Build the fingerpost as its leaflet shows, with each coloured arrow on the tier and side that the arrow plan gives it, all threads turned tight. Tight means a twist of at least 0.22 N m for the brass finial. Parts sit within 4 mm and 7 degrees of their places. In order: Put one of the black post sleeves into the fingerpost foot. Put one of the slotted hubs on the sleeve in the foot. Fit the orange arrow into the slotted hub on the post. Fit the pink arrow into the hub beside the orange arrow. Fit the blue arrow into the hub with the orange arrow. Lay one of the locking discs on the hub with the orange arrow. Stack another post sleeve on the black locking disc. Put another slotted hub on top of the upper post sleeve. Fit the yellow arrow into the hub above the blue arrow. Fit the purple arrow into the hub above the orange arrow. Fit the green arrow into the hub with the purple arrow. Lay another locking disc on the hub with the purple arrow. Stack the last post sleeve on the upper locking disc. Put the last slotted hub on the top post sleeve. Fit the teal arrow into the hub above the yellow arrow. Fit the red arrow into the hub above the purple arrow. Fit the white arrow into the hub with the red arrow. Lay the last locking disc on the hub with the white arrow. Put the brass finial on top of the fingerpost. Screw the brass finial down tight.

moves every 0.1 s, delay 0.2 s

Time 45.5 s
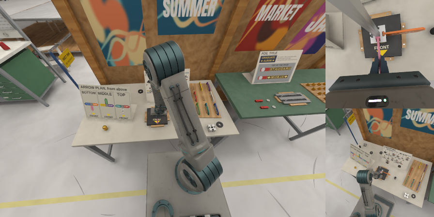C553 R488680366485595527599514507005e499543319

R500500500
hold
hold
R500504499504500497500
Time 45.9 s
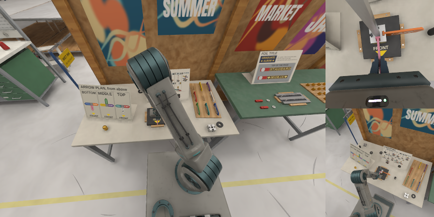C553 R488682366489594531599509507005e490545315

R499508499508500494500
R499510498508500493500
R499510499505500495500
R501510500503499498500
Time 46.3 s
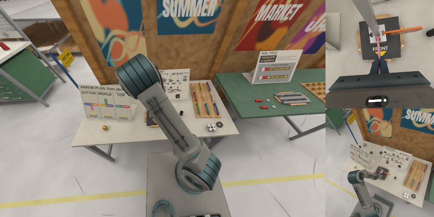C553 R487683366491594534599507508005e480549310

R501511500
R501510500
R500507500
R500503500
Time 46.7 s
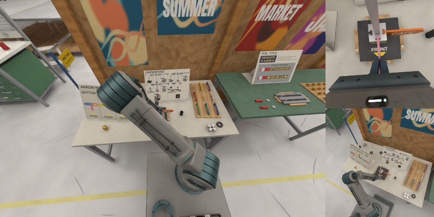C553 R488688365496591541600500508005e469557306

hold
hold
R500500500500500500525
hold
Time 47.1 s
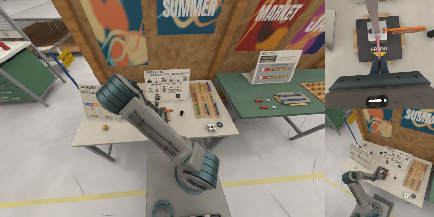C553 R487690366496591541600500508005e468559306

hold
hold
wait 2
R504482494
R510465489
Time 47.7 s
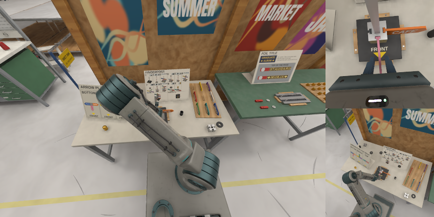C553 R487690366496591541600500508030e468559306

R530465494
R550479503500501500500
R560493512
R562500515500501500500
